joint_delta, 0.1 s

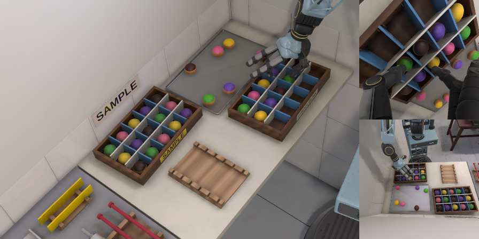R joints 20 17 -17 129 39 36 -105, 525 -222 77, 24 18 -95, 76 58 30, 63, tips 0 -44 176, 30 123 159, 0 42 178, -30 124 157. Torso joints 438. Base. Camera 39 1065 1508, 39 -51 -77, -87 -48 -13

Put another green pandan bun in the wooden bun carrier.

R500497499500498503502501t500499500i500503498m500501500r500499501
